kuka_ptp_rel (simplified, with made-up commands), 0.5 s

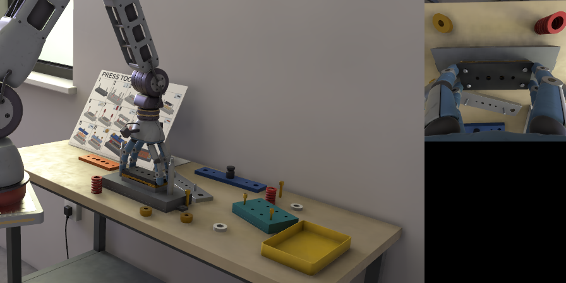R joints -12 25 130 -1 25 -102, 691 86 867, 0 0 -100, -41 91 0, 126, tips 18 -72 147, 18 71 147, -18 71 148, -18 -72 147. Torso joints 395. Camera 214 -1160 1308, 46 85 -25, 89 -46 8

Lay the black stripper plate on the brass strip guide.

PTP_REL {A1 0.01, A2 0.12, A3 -0.03, A4 0.00, A5 -0.09, A6 -0.01}
GRIP(125.5)
SET_thumb({thumb_x 0.0, thumb_y -19.2, thumb_z -4.9})
SET_index({index_x 0.0, index_y 30.5, index_z -6.5})
SET_middle({middle_x 0.0, middle_y 29.4, middle_z -6.6})
SET_ring({ring_x 0.0, ring_y -31.6, ring_z -7.1})
